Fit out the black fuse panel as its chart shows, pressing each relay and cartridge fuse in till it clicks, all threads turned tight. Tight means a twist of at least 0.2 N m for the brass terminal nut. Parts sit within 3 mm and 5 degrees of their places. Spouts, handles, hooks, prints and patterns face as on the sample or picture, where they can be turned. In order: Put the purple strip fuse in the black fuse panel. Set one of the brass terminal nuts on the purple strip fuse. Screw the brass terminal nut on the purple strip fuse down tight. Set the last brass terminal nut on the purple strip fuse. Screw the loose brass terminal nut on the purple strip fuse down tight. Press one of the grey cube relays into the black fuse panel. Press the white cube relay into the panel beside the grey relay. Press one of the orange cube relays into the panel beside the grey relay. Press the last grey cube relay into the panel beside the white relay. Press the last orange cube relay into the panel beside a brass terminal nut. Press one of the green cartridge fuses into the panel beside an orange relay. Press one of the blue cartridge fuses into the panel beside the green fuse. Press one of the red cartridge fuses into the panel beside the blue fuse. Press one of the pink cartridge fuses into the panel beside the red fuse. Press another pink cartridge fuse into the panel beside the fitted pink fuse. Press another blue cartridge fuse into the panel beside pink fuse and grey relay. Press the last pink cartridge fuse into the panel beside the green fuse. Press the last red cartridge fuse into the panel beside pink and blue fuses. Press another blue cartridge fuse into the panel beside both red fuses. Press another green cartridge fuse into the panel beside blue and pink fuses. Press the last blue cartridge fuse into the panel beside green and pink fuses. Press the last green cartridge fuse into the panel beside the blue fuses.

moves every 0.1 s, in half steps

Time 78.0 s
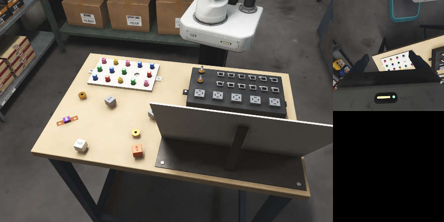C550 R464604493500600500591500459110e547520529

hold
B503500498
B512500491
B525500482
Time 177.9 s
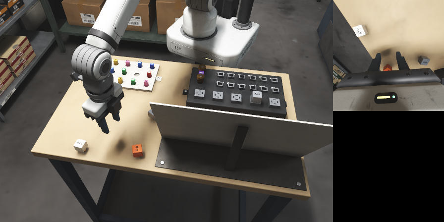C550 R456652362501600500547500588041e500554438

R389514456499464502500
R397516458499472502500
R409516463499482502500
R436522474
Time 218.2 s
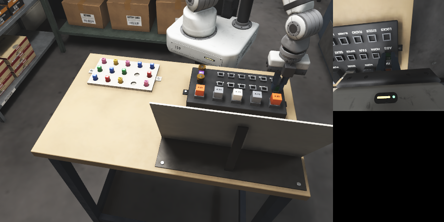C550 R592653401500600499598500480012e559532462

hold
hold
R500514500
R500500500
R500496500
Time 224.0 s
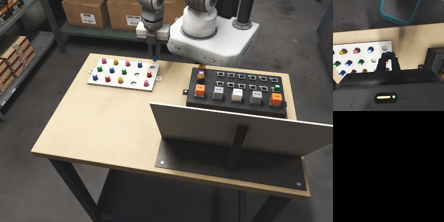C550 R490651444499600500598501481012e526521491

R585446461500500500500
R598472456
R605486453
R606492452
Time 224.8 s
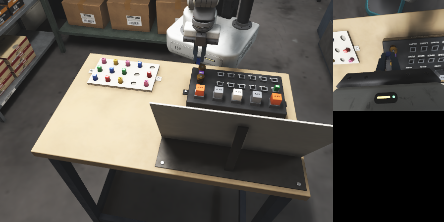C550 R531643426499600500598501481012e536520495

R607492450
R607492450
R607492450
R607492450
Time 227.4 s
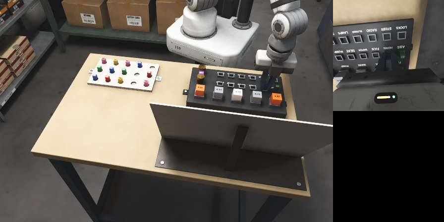C550 R583653402500600499598500481012e555530464

R500500500
R500496500
R500496500500500500511
hold
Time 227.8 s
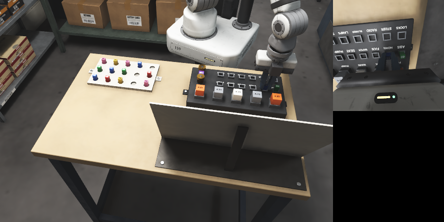C550 R583653402500600500598500481012e555530465

hold
hold
R500496500
R496472502
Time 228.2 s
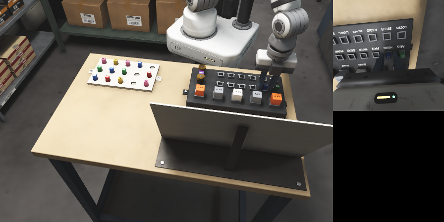C550 R583653402500600500598500481023e555530465

R485450506500500500503
R453446516
R420464525
R397486532
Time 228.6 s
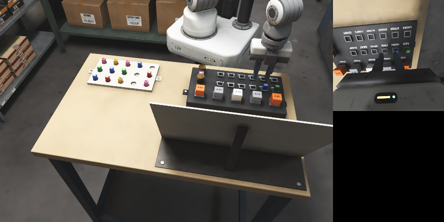C550 R575644405500600500598500481026e549526473

R389500536
R387508537
R386510536
R385512538
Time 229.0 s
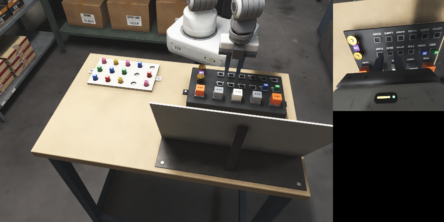C550 R552644412500600500598500481026e541523481

R385510538
R385510538
R386510536
R384512535
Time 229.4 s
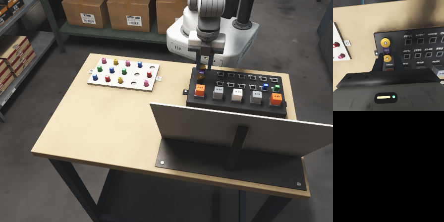C550 R529646420501600500598499481026e535522486

R386510536
R384510535
R386510536
R383512536
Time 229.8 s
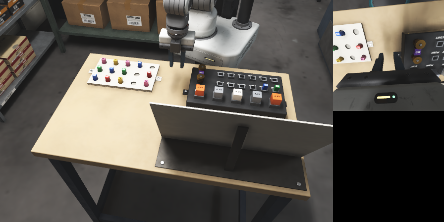C550 R506648427501600499598499481026e530522487

R386514536
R398528531
R417540526
R447548514
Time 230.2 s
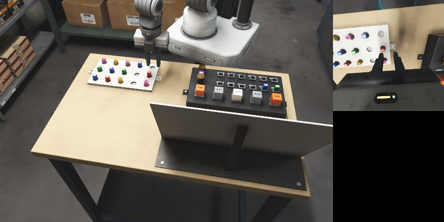C550 R486653433501600500598499481026e522523483

R474544507
R493528502
hold
hold
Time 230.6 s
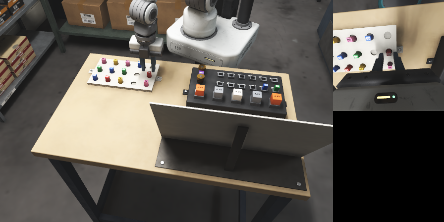C550 R483659434500600500598500481026e517525479

R500500500500498500500
hold
hold
hold
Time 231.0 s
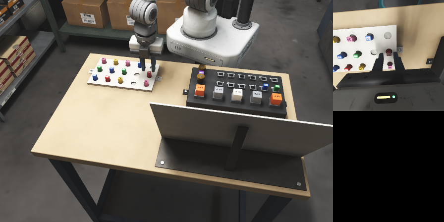C550 R483659434500600500598500482026e517525479

R501508498500502500500
R503516500500502500497
R503524500
R500524500
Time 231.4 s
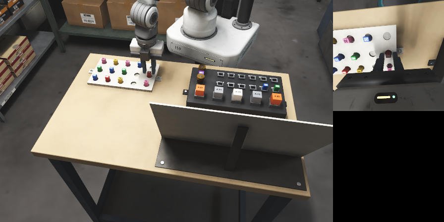C550 R483663434500600500598500481023e516526477

R500518500
hold
R500502500
hold
R500500500500500500476
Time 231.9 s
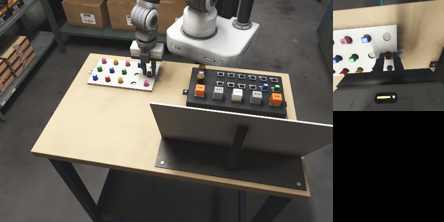C550 R483665434500600500598500481023e514527475

hold
hold
hold
hold
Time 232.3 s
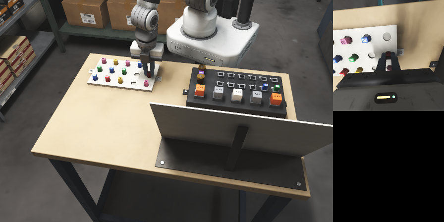C550 R483664434500600500598500481012e514527475

hold
R500486500
R503458500
R517432495
R541418487
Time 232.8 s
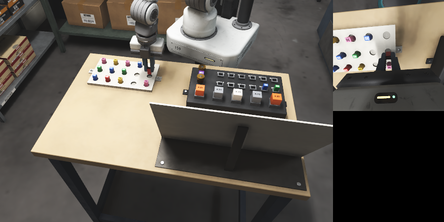C550 R484657434500600500598500481012e519525480

R567428477
R591450471
R603472468
R609484464
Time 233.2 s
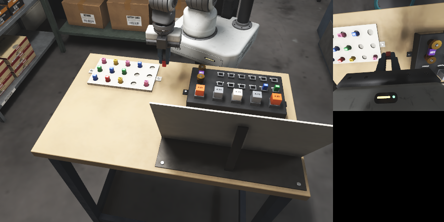C550 R501646428499600500598501481012e529521489

R609490464
R610492463
R610490463
R610490463
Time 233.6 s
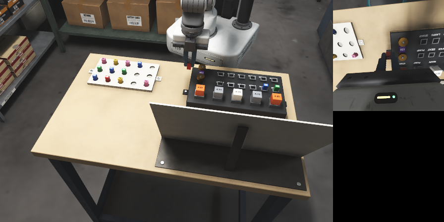C550 R522644421499600500598501481012e534521489

R610490463
R610492463
R610492463
R610492463
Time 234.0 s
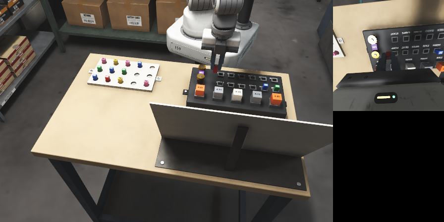C550 R544642414499600500598501481012e538522485

R611492461
R611496461
R603510465
R585530471
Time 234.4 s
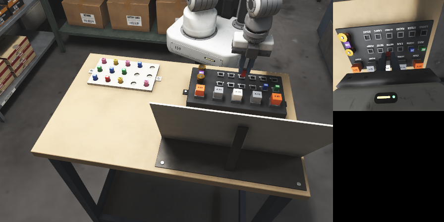C550 R566641407499600500598501481012e545524477

R558544480
R530548488
R509536495
R500518500
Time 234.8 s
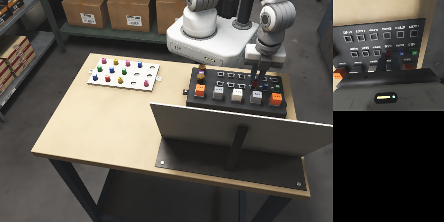C550 R574649404500600500598500481012e550527469

hold
hold
R500500500
R500502500
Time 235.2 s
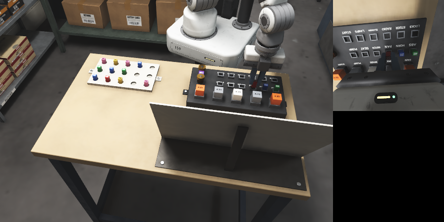C550 R574650404500600500598500481012e550527469

R500508500
R500514497
R500520497
R498522499
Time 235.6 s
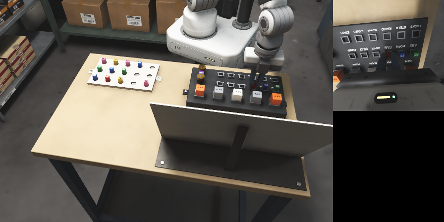C550 R574652404500600500598500481012e550528467

R498530499
R498534499
R498530499
hold
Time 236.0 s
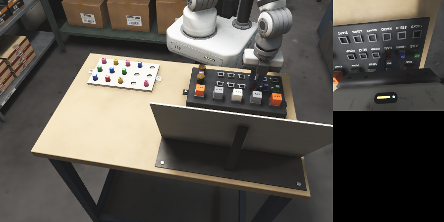C550 R574653404500600499598500481012e551528466

hold
R500512500
R500500500
R500496500
R500496500500500500511
